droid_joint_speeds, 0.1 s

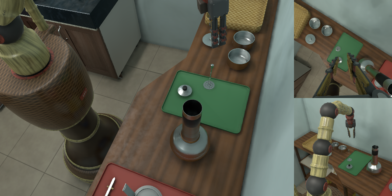R joints -14 40 -7 86 1 52 164, 739 182 357, 14 5 -99, 49 -87 2, 30. Torso joints 350. Base. Camera 766 -427 930, -27 47 -84, 94 31 -13

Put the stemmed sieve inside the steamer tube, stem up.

[-0.14, 0.31, 0.06, -0.27, 0.00, 0.09, -0.07, 0.77, 0.000, 0.000, 0.000, 0.00]
